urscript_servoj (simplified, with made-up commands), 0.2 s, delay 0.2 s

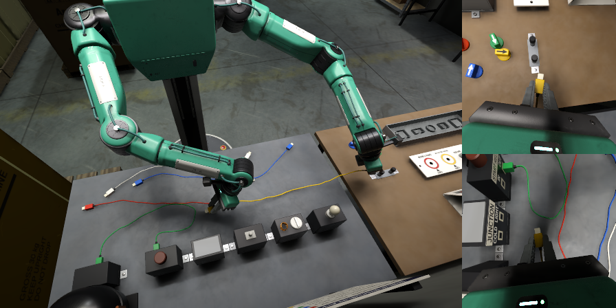R joints 69 -6 -95 58 57 -104 -30, 617 30 76, 8 -52 -85, -99 -13 -1, 17. L joints 45 60 -55 71 41 -75 -93, 622 679 83, 13 49 -86, 96 -27 -1, 17. Torso joints 728. Base. Camera 921 24 831, -56 14 -82, 25 97 -1
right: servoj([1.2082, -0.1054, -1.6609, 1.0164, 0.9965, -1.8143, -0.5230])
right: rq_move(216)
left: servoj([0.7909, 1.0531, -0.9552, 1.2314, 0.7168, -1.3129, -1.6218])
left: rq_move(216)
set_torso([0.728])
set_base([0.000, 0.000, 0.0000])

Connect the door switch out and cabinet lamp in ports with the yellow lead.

right: servoj([1.2580, -0.0882, -1.7039, 1.1302, 0.9492, -1.7550, -0.7254])
right: rq_move(255)
left: servoj([0.7697, 1.0924, -0.9730, 1.4073, 0.7210, -1.2561, -1.7505])
left: rq_move(255)
set_base([0.000, 0.000, 0.0002])
